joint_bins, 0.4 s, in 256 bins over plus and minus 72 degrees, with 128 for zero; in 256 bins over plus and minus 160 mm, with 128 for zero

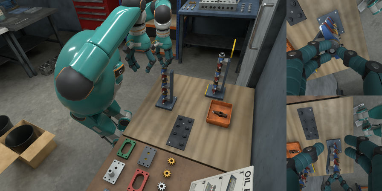R joints 156 93 -87 118 -47 108 88, 328 -254 378, 0 0 -100, -91 41 0, 33, tips 0 -26 145, 12 25 147, -12 25 147. L joints 131 32 -67 90 -70 100 -135, 408 -68 278, -1 0 -100, -71 70 0, 7, tips 0 12 145, 12 -13 146, -12 -12 146. Torso joints 407. Base. Camera 431 -844 780, -14 72 -68, 99 9 -10

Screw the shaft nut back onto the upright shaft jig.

128 128 128 128 128 128 128 68 128 128 128 128 128 128 128 128 128 130 128 129 126 129 129 131 42 128 137 129 128 120 129 128 119 129 128 128 128 128
